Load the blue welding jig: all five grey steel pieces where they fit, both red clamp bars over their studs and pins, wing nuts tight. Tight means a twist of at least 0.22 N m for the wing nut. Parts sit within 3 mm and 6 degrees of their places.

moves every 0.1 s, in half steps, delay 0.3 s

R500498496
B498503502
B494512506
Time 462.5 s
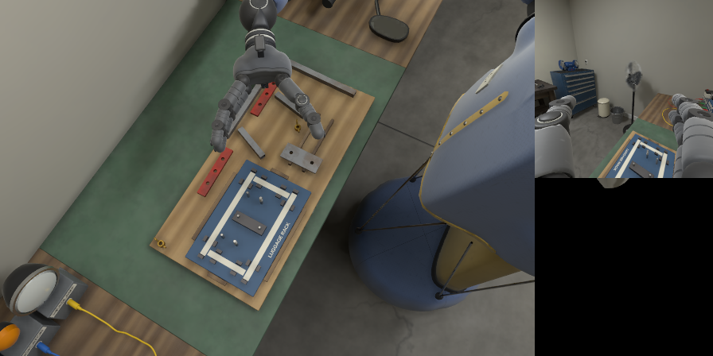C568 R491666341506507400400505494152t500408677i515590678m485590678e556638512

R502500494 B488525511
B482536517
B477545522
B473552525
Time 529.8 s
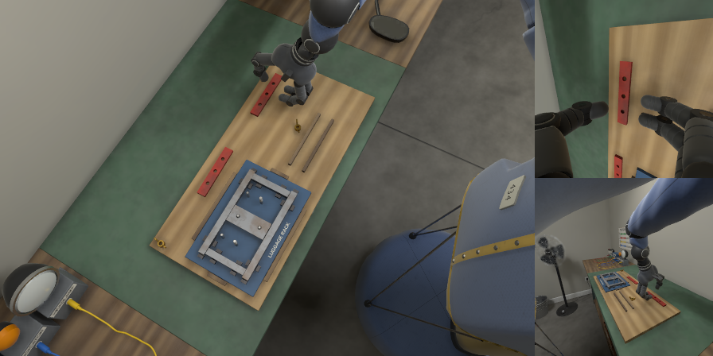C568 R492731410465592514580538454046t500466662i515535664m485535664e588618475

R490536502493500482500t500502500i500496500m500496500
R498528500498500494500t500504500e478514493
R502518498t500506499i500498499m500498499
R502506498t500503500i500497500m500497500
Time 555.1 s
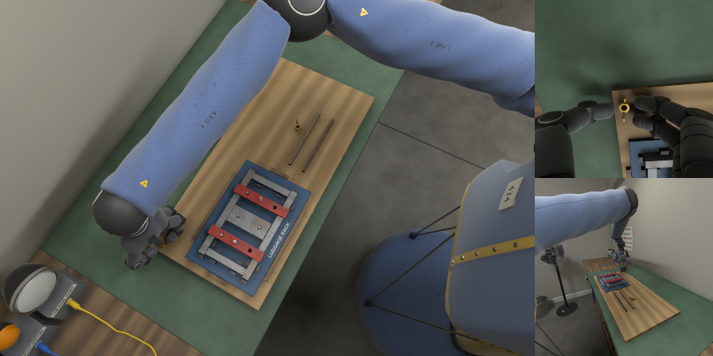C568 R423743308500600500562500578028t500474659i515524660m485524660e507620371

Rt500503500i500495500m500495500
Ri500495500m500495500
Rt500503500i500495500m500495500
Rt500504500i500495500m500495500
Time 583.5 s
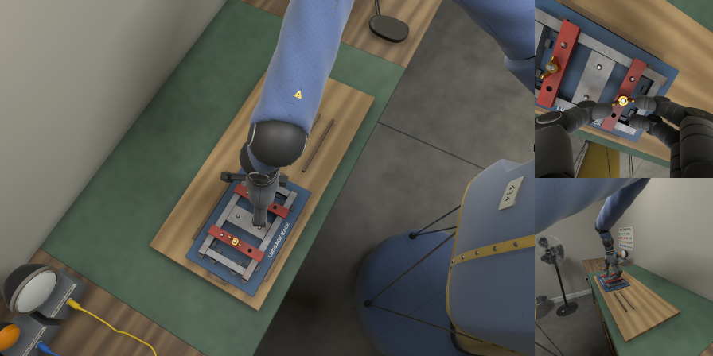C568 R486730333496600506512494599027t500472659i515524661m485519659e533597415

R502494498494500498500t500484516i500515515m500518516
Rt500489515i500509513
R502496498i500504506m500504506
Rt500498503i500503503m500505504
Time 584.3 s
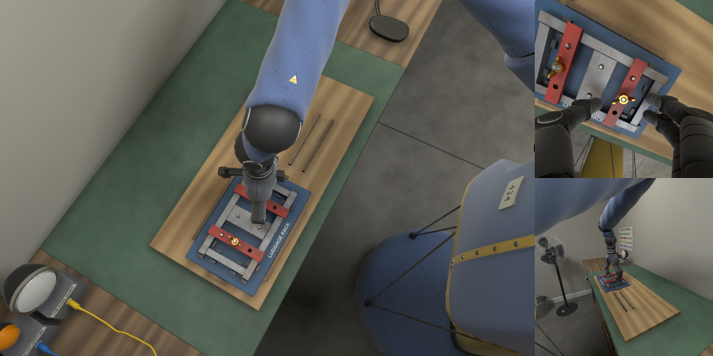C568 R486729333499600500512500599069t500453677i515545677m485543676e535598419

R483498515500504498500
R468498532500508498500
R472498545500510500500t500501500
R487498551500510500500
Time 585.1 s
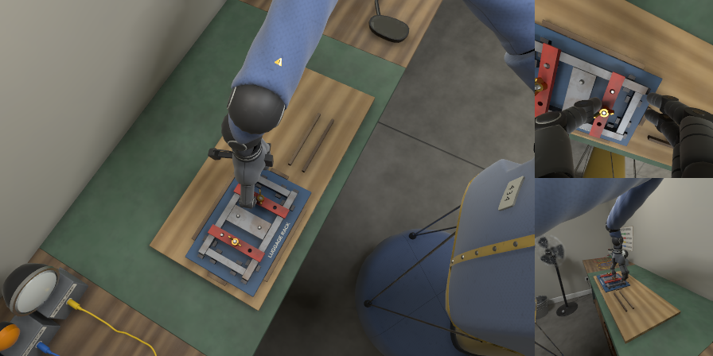C568 R481729343501600500519500598073t500452677i515547678m485547678e538600425

R550498500502510500500t500501500e517502521
R549498482500510500500e506502508
R536498464500510500500
R520498453500508500500
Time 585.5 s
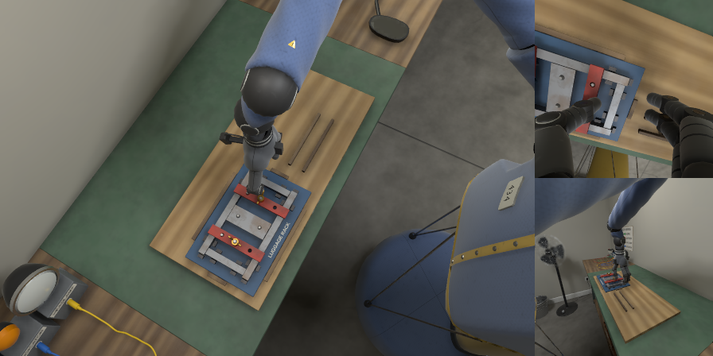C568 R487729350500600500527500596073t500451677i515547678m485547678e543600432

R500498452500508498500t500498500
R482498457500510498500t500497500
R467500472500510500500
R460500490500510500500t500496500
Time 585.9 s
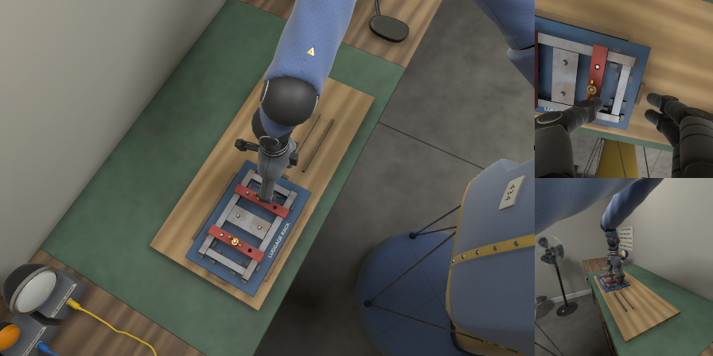C568 R494729344500600500533501594071t500454676i515547678m485547678e543599431

R463498512500510500500
R473498527500512500500
R490498538500512502500
R508498540502510502500e522500531
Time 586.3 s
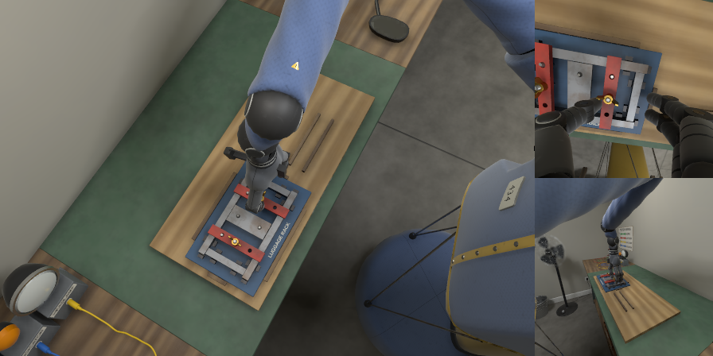C568 R487729338501600500541500591073t500451676i515547678m485547678e538601425

R528496533502510500500t500502501e526498531
R541496520500510500500t500504501e525500529
R548498502500510500500
R551500483500510500500t500506500
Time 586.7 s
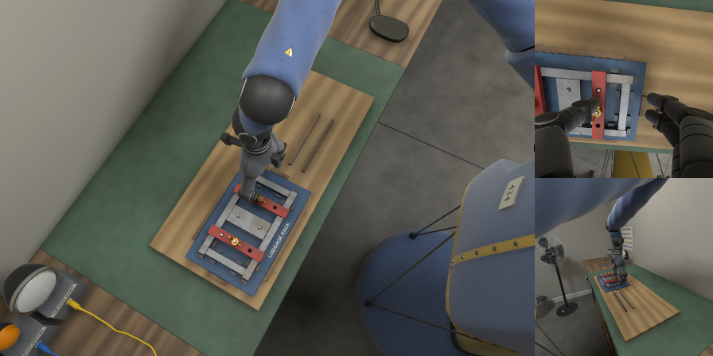C568 R486729346500600500548500588077t500447676i515547678m485547678e540602430

R542500462502508498500
R524498451502508498500t500502499
R502500450500508498500
R482500455500510500500t500498500
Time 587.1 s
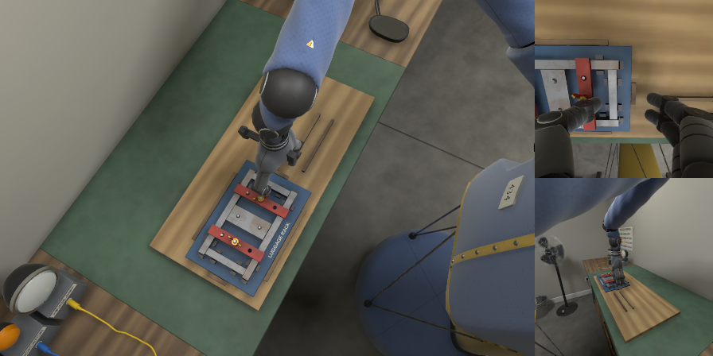C568 R495729346500600499555501583072t500453677i515547678m485547678e544601434

R467498470500510500500t500496500
R461498486500510500500t500495500e485504481
R464498506500510500500t500495500
R469498524500510500500t500495500
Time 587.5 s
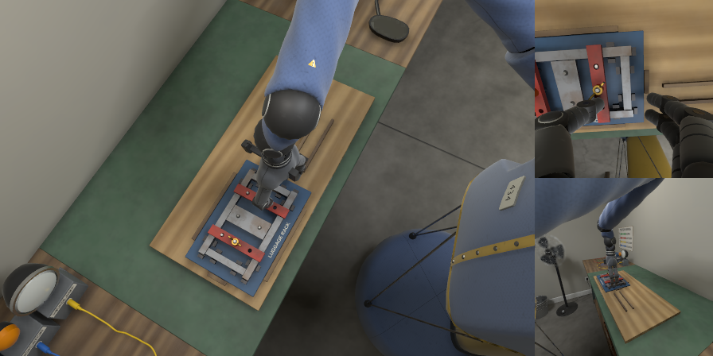C568 R494729337500600500561500579069t500456676i515547678m485547678e539602428

R486498535500510500500
R504498540500512502500
R526498533500512502500
R539498524500510500500t500503500
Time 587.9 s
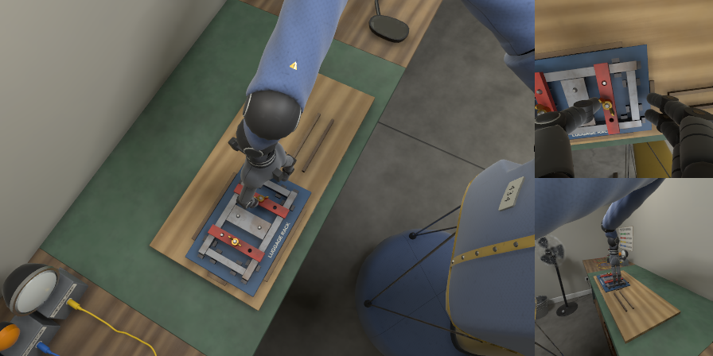C568 R487729340501600500566499575075t500450676i515547678m485547678e537602426

R548498502502510500500
R547498484502510500500t500505501e506496504
R540498464500510500500t500506500e493496488
R524498451500508498500t500504500
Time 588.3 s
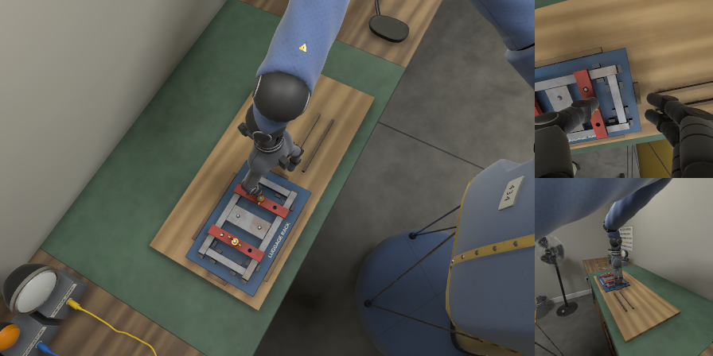C568 R491729346500600499571500570078t500447676i515547678m485547678e542603433

R503498448500508498500
R484500453500508500500
R470498466500510500500t500498500
R461498484500510500500t500496501
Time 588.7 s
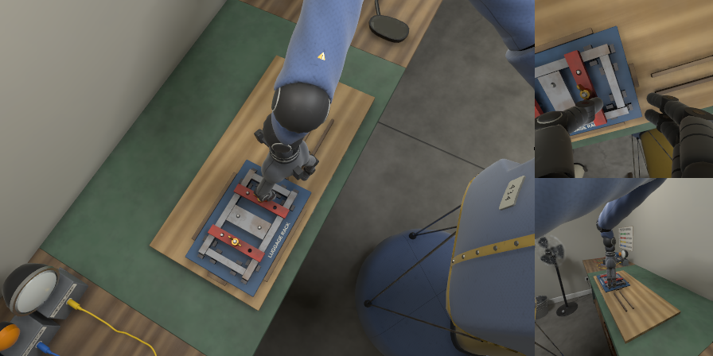C568 R499729340500600500577500563070t500454676i515547678m485547678e541602431

R462498504500510500500t500495501
R469500520500510500500t500495501
R484498533500510500500t500496500e515504525
R502498540500510500500t500497500e524502533
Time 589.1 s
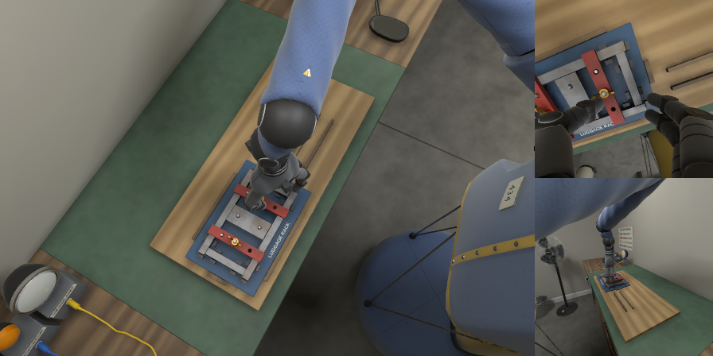C568 R492729334500600500582500558070t500455677i515547678m485547678e536603425

R522498535500512502500e528502537
R537498524500512502500t500501499
R546498506502510500500t500503499
R547498486502510498500t500505499
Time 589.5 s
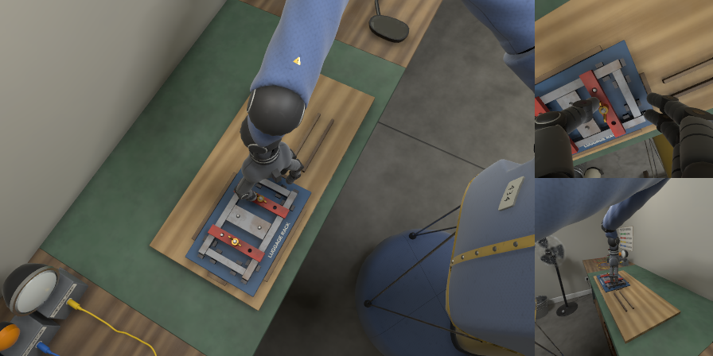C568 R490729341501600500586500552077t500448677i515547678m485547678e538604429

R538498466500510498500t500506500
R526498451500508500500t500506500
R507498448500508500500
R486500451500510500500
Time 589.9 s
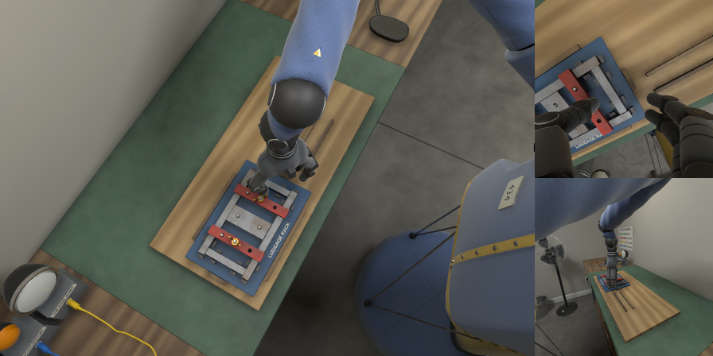C568 R498729342500600500590500544075t500449676i515547678m485547678e542604433

R470500464500510498500t500499500e475502471
R461500480500508500500t500497500
R460498502500510500500
R465498518500510500500t500495501
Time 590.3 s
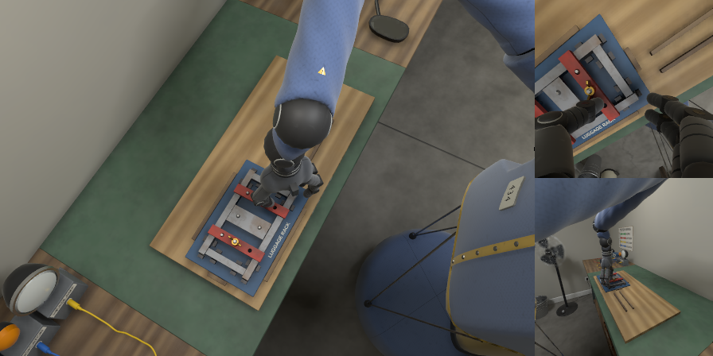C568 R499730333500600500593500537069t500456676i515547678m485547678e537604427

R480498533500510500500t500495501
R498498540500510502500t500495501
R520498535500512502500
R529498523500512500500
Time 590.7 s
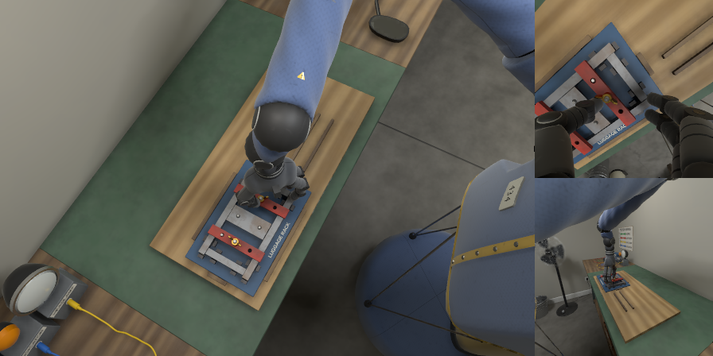C568 R491730333501600500595499532070t500454676i515547678m485547678e535605424

R502498496502510500500t500502499
R472498469502510500500t500499500i500495494m500496495e476500469
R452500454i500487482m500488483e464502452
R452500460t500498500m500488483e468506458
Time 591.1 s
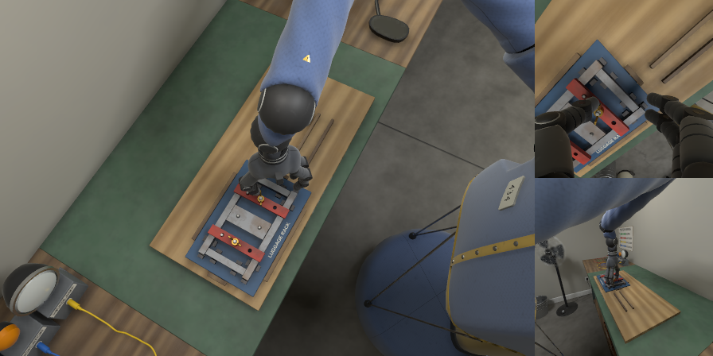C568 R494730340500600499597500523077t500447677i515547678m485547678e539606431

R471500477i500491489m500490488e481508479
R492500492t500508499i500501503m500501503e492506496
R502502498t500503499i500499499m500499499
R502506498t500509492i500498498m500498498
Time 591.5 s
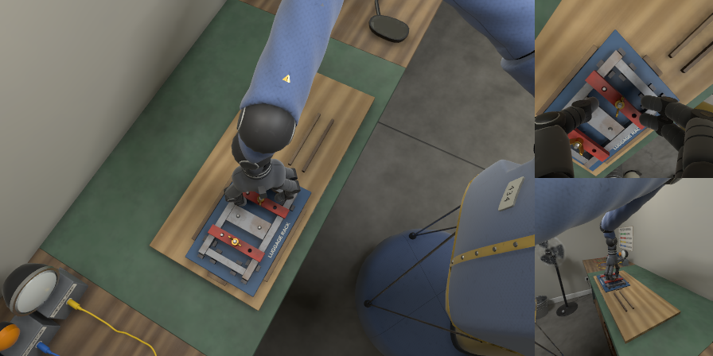C568 R484730333501600500598499520065t500447677i515534661m485534662e533606423

R500510496t500509487i500498497m500498496
R500512496t500502498i500499500m500498499
R502510498t500499500i500499500
R502508498t500503497
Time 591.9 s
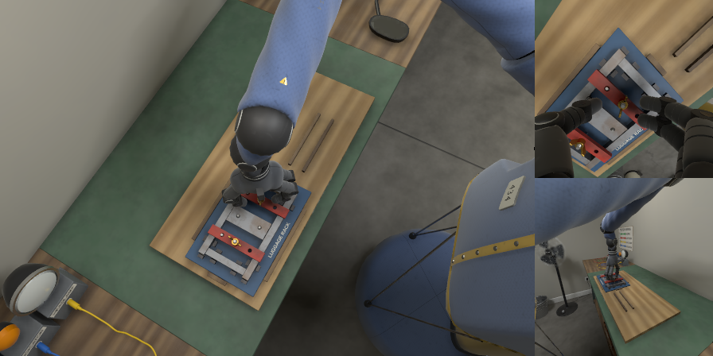C568 R484731333500600500598500520057t500453675i515532661m485532661e532607422

R502504498t500508489
Rt500508490
Rt500505494
Rt500503498
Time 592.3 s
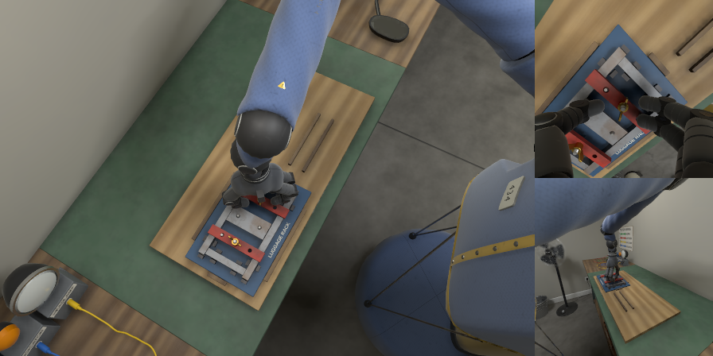C568 R484734332500600500598500520048t500460667i515531660m485531660e531609422

R500498498500502500500t500507500i500496500m500496500
R500498498500508500500t500507500i500495500m500495500
R500500496500516500500i500495500m500495500
R500500496500522500500t500503500i500496500m500496500
R500502496500526500500
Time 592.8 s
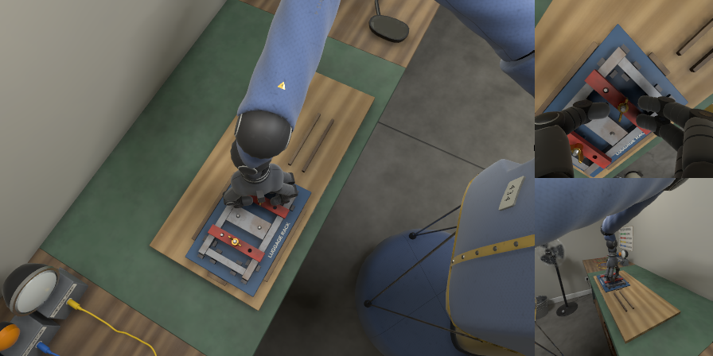C568 R484734332500600500598500519036t500470658i515529660m485529660e531609422

R500502496500524500500t500499500
R500500496502520500500t500502499i500496499m500496499
R500498498502512500500t500501500i500499500m500499500
Rt500502499i500498499m500498499
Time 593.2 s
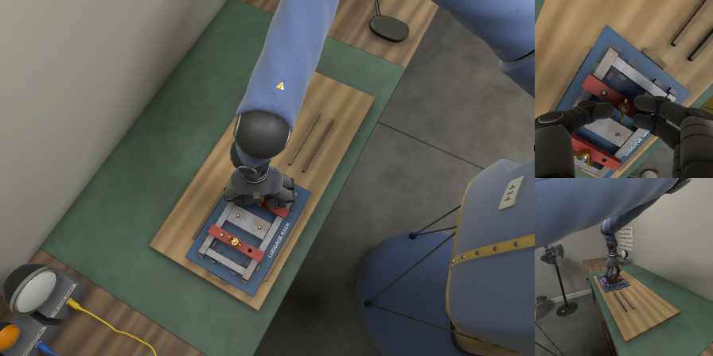C568 R484735332500600500600500502028t500474659i515524660m485524660e530611423

Rt500501500i500501500m500501500
Rt500504500i500496500m500496500
Rt500504501
Rt500504501i500496501m500496501
Rt500504500i500496500m500496500
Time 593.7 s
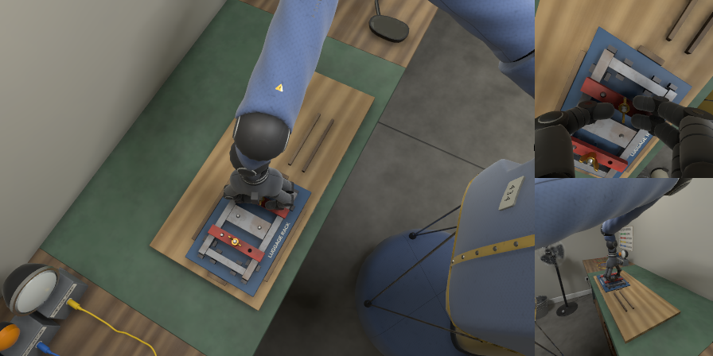C568 R484735332500600500600500495024t500475658i515522659m485522659e530612422

Rt500504500i500495500m500495500
Rt500504500i500495500m500495500
Rt500504500i500495500m500495500
Rt500499500i500495500m500495500
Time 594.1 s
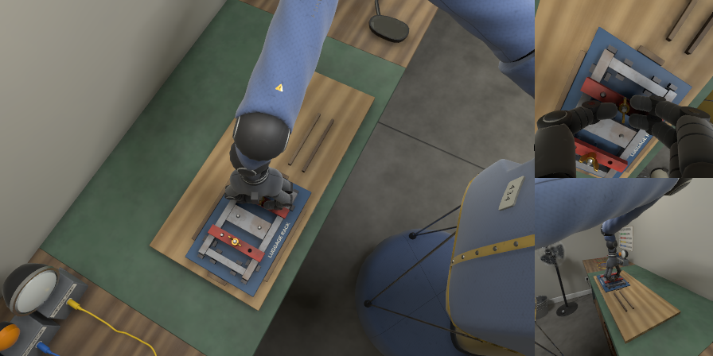C568 R484735332500600500600500495016t500480659i515518660m485518660e530611422

Ri500495500m500495500
Rt500501499i500499500m500500499
Rt500507497i500497498m500497498
Rt500512493i500493495m500493495
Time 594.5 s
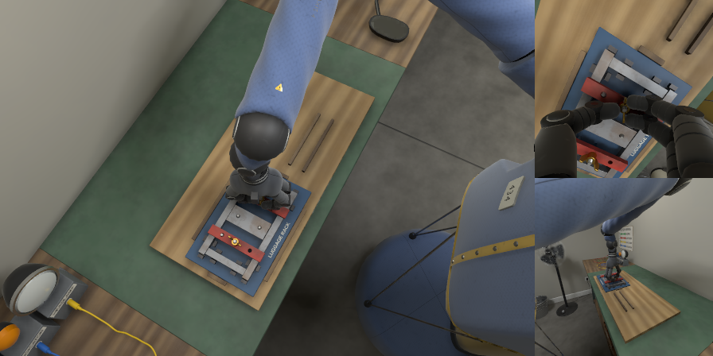C568 R484735332500600500600500495007t500483659i515513660m485513660e530611422

R500498496500504500500t500515491i500489493m500490494
R502498496500524500500t500513492e500504502
R502498496500548500500t500514493i500488494m500490495
R502498496500560500500
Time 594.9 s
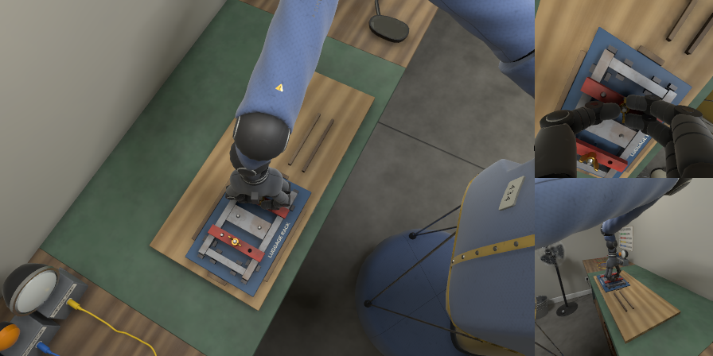C568 R484735332500600500600500495005t500484658i515511660m485511660e530611422

R502498496500562500500m500490495
R502498496500562500500i500488493e500510508
R502498496500562500500e504480492
R504498496500562500500e504480492
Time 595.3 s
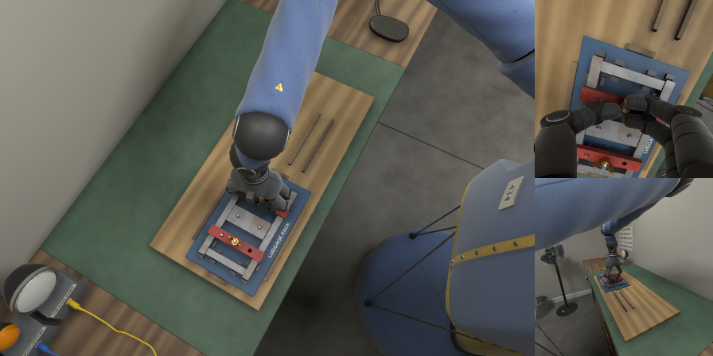C568 R483735332500600500595500468004t500484658i515511660m485510659e529613423

R504498496500562500500
R504498496500562500500
R504498494500562500500e496520508
R504498494498564500500
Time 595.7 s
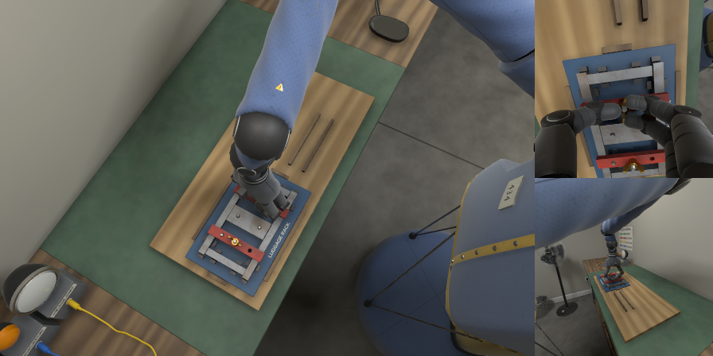C568 R483735332500600501571501430004t500484659i515511660m485510660e530611422

R504498494498564500500e499518512
R502500494500562500500e502490498
R502500494500560500500i500492494m500487492e503478486
R502500494500548500500
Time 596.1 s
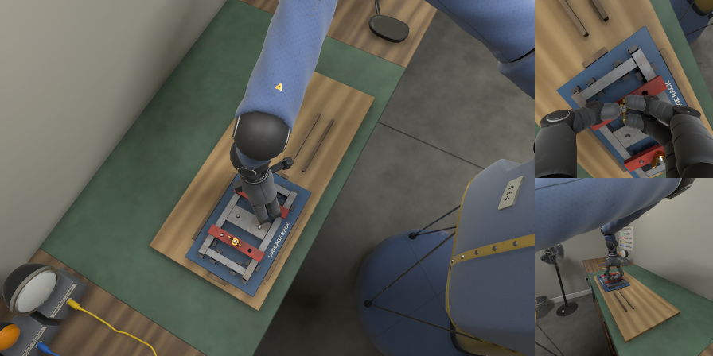C568 R483735333500600500534500406004t500484659i515510660m485511660e529614424

R502502496498532498500i500496497m500483490
R502502496498524498500
R502502496500522500500
R502498498500498500500
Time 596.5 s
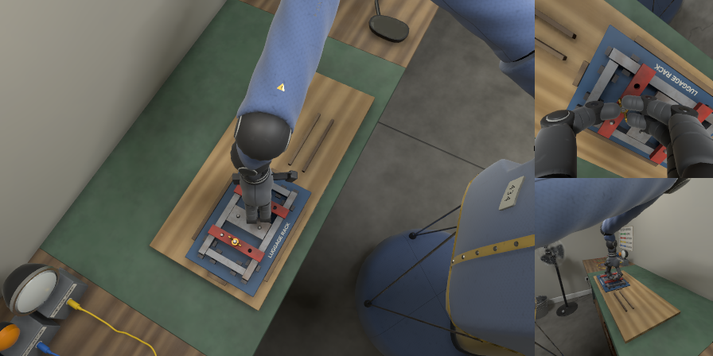C568 R484734332499600501495501400004t500483659i515506657m485515661e530611422

Ri500497499
hold
hold
R500498496
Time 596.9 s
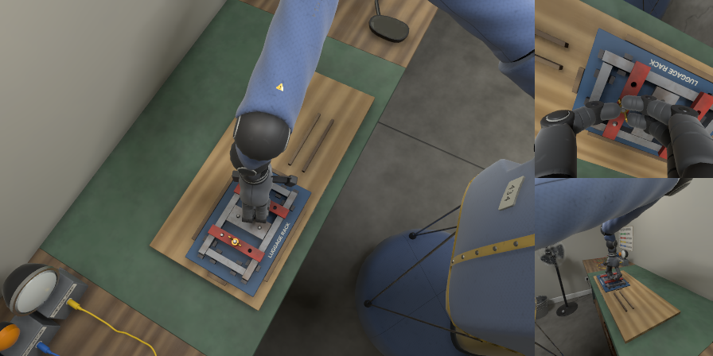C568 R484734332500600501486501401004t500484659i515506658m485515661e530612422

Rt500512493i500497499m500485492
Rt500505497i500499499m500494497
Rt500499500i500501500m500501500
Rt500498500i500502500m500502500
Rt500497500i500504500m500503500
Rt500496500i500505500m500504500
Rt500491500i500513501m500508499
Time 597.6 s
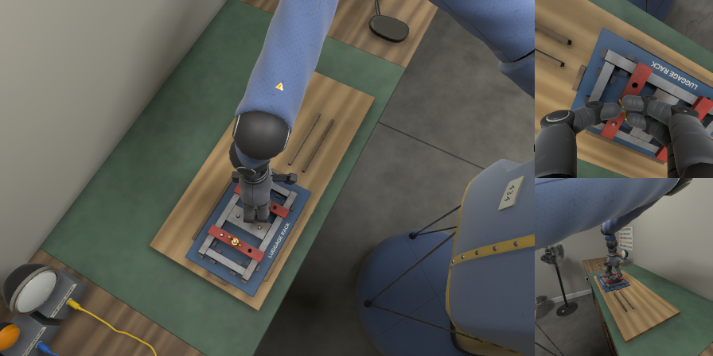C568 R484734332500600500489500401005t500483659i515506658m485516662e530612423

Rt500493500i500512502m500505499
Rt500498500
Ri500504501m500500499
R502496498
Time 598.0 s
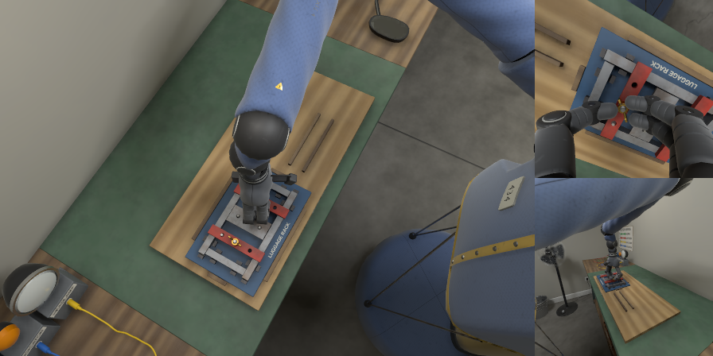C568 R483734332500600500488500401016t500478659i515513658m485520661e530612423

R506480492500500508500
R511458487497500518500t500498500i500504501m500502500
R521426477494500534500t500489500i500512501m500511500e545458530
R528400469490500546500t500486503i500515504m500514504e562442539
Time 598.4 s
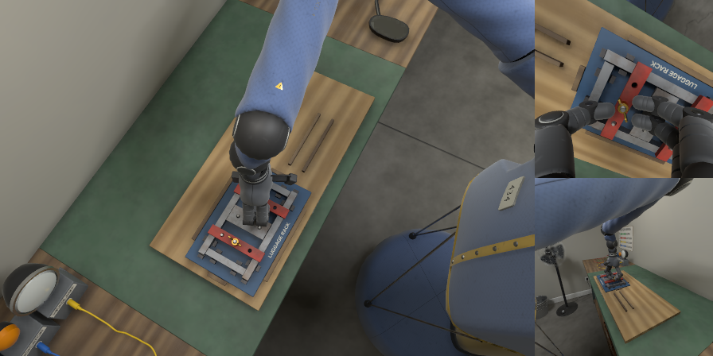C568 R484734332500600500488500401024t500476659i515521660m485523660e530612423

R530386463490500550500i500512504e566436537
R530390465490500548500t500495502i500506503e561442525
R521416471492500540500
R515440479495498528500
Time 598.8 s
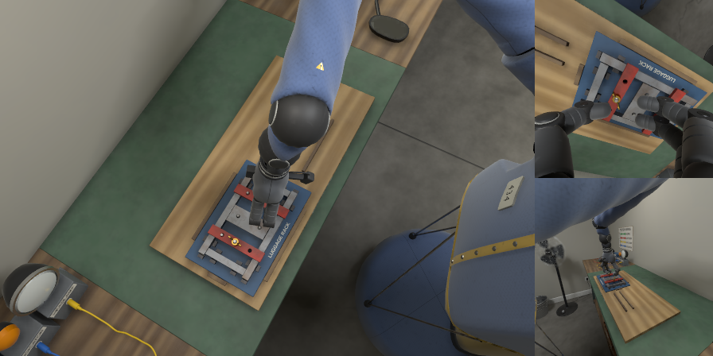C568 R486723329483598497488495401036t500470659i515528661m485528660e539603428

R507470488497498514500
R502488494498500504500
hold
hold
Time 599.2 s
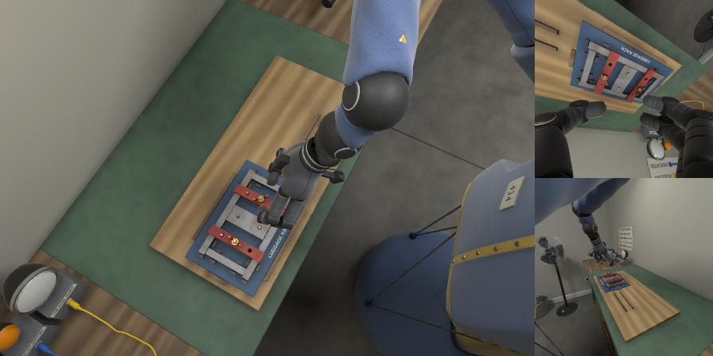C568 R491702322451587491492485401052t500462662i515537664m485537664e548592430

hold
hold
hold
hold
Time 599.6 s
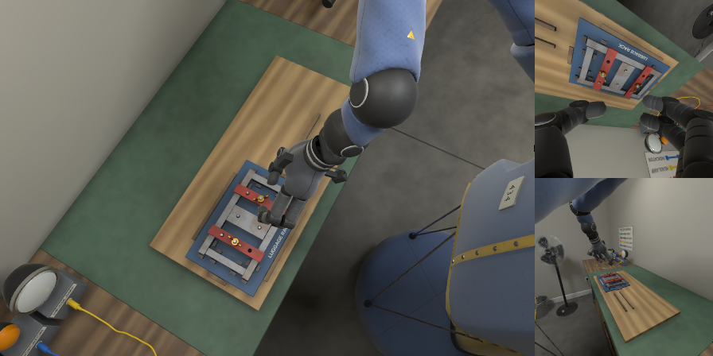C568 R491700322450586490492484402052t500462662i515537664m485537664e549592431

hold
hold
hold
hold
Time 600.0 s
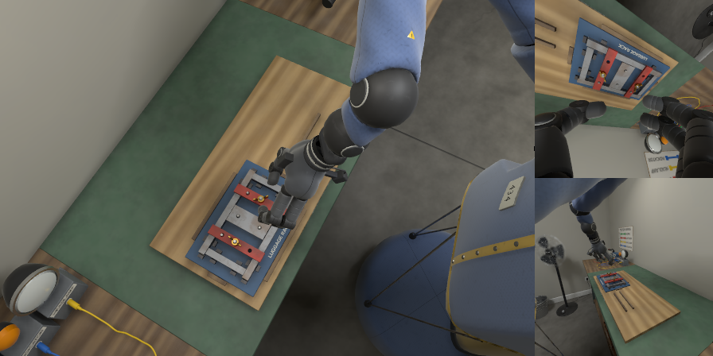C568 R491700322450586490492484402052t500462662i515537664m485537664e549592431

hold
hold
hold
hold
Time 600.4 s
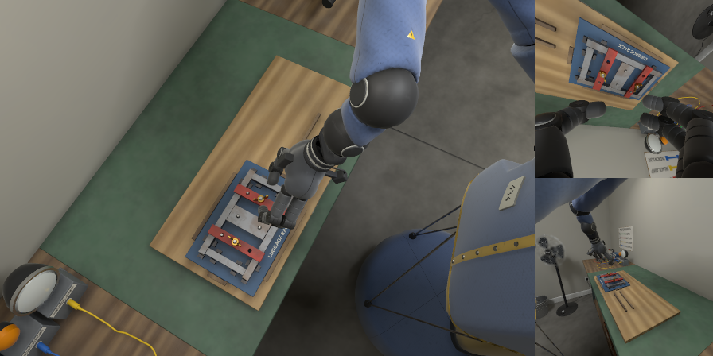C568 R491700322450586490492484402052t500462662i515537664m485537664e549592431

done
